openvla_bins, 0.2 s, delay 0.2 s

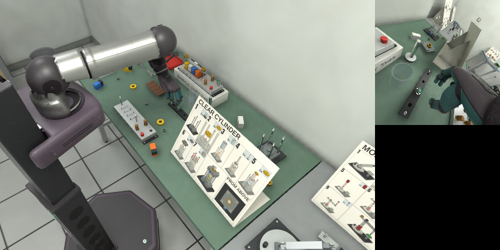R -65 -126 1317, 1 68 74, 64 56 -53, 41, tips 15 19 124, 24 75 125, 6 75 126, -10 40 66, -21 39 59. Base. Camera 1009, 0 -66 -75

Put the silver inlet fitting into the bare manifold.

129 132 134 128 126 127 109 128 128 128 128 128 128 128 128 128 128 128 128 128 128 128 128 128 128
